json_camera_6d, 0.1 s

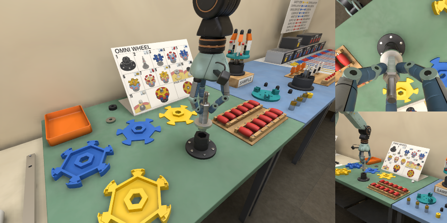R 105 -12 449, 2 86 51, -91 -20 37, 19, tips 0 -17 146, 15 9 146, -15 9 146. Base. Camera 376, -2 -86 -51
{"arm": {"position": [0.105, -0.012, 0.449], "rotation": [-0.422, 0.471, -0.775, -0.906, -0.197, 0.374], "gripper": 0.019, "thumb": [0.000, -0.017, 0.146], "index": [0.015, 0.009, 0.146], "middle": [-0.015, 0.009, 0.146]}, "base": [0.000, 0.000, 0.000]}

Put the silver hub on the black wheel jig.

{"arm": {"position": [0.105, 0.000, 0.455], "rotation": [-0.422, 0.478, -0.770, -0.906, -0.196, 0.374], "gripper": 0.004, "thumb": [0.000, -0.005, 0.140], "index": [-0.001, 0.001, 0.138], "middle": [0.001, 0.000, 0.137]}, "base": [0.000, 0.000, 0.000]}
